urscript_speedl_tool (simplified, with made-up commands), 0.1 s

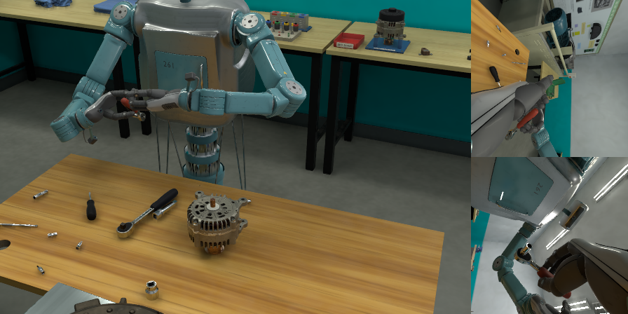R -319 678 1534, 93 1 -38, 27 -71 65, 13, tips 16 32 124, 23 59 125, 4 61 125. L -269 562 1459, -61 -40 68, 74 -58 33, 0, tips 65 -96 79, 23 -81 105, 5 -84 111. Base. Camera 958, -1 48 87, 100 1 0

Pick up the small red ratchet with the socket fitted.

right: speedl(in_tool([0.000, 0.000, 0.000, 0.00, 0.00, 0.00]), a=5)
right: rq_move(255)
right: set_thumb([0.000, 0.000, 0.000])
right: set_index([0.000, 0.000, 0.000])
right: set_middle([0.000, 0.000, 0.000])
left: speedl(in_tool([0.000, 0.000, 0.000, 0.00, 0.00, 0.00]), a=5)
left: rq_move(255)
left: set_thumb([0.000, 0.000, 0.000])
left: set_index([0.000, 0.000, 0.000])
left: set_middle([0.000, 0.000, 0.000])
set_base([0.000, 0.000, 0.00])
